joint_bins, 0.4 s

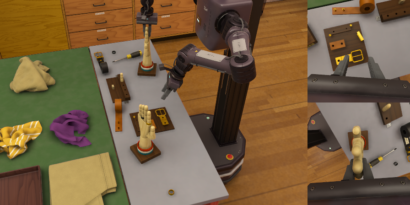R joints 135 48 -126 130 -71 22 97, 372 -191 246, 0 0 -100, 94 -34 0, 15. L joints 103 74 -119 139 -56 -27 -52, 391 206 145, 41 -14 -90, -33 -95 0, 46. Torso joints 740. Camera 808 1482 1295, -20 -71 -67, -96 27 1

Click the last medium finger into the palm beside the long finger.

119 126 125 125 133 119 127 0 128 126 128 126 128 130 128 106 127
